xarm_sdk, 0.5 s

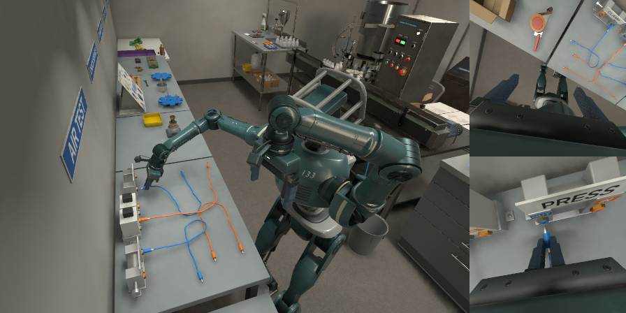R 507 -549 52, 40 -13 -91, -28 -96 2, 11. L 393 139 501, 0 0 -100, 0 -100 0, 110. Base. Camera 777 482 952, -50 -64 -58, -81 59 5
right.set_servo_cartesian([507.4, -549.3, 52.1, 178.9, -25.0, -16.0])
right.set_gripper_position(89)
left.set_servo_cartesian([392.7, 139.5, 501.1, 180.0, -0.1, 0.0])
left.set_gripper_position(850)
base.move(0.0, 0.0, 0.0)

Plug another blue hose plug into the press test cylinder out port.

right.set_servo_cartesian([520.1, -554.0, 52.1, 178.6, -25.3, -15.9])
right.set_gripper_position(1)
left.set_servo_cartesian([392.5, 139.5, 501.1, 180.0, -0.1, 0.0])
base.move(-0.1, 0.0, 0.0)
